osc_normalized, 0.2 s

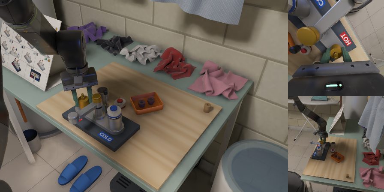R 478 316 76, 0 0 -100, -88 48 0, 37. Base. Camera 119 -284 619, 59 52 -61, 66 -75 1

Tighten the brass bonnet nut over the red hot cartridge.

[0.000, 0.000, 0.000, 0.000, 0.001, -0.070, 0.06, 0.000, 0.000, 0.000]
